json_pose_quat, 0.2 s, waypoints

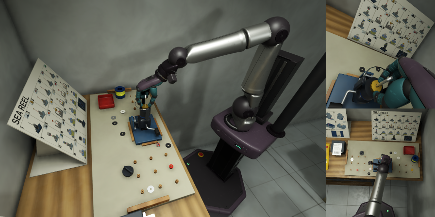R 490 -233 1028, 5 5 -100, 81 -58 1, 8, tips 14 30 124, 15 64 125, 7 44 66, -9 40 58, -21 40 53. Base. Camera 809 232 1484, -52 -57 -64, -79 61 9
{"arm": {"position": [0.490, -0.233, 1.028], "rotation": [0.013, -0.889, -0.456, -0.034], "gripper": 0.008, "thumb": [0.014, 0.030, 0.124], "index": [0.015, 0.064, 0.125], "middle": [0.007, 0.044, 0.066], "ring": [-0.009, 0.040, 0.058], "little": [-0.021, 0.040, 0.053]}, "base": [0.000, 0.000, 0.000]}

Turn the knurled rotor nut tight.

{"arm": {"position": [0.490, -0.232, 1.029], "rotation": [0.000, -0.966, -0.254, -0.036], "gripper": 0.000, "thumb": [0.017, 0.037, 0.122], "index": [0.017, 0.056, 0.122], "middle": [0.007, 0.044, 0.064], "ring": [-0.010, 0.041, 0.057], "little": [-0.021, 0.041, 0.052]}}
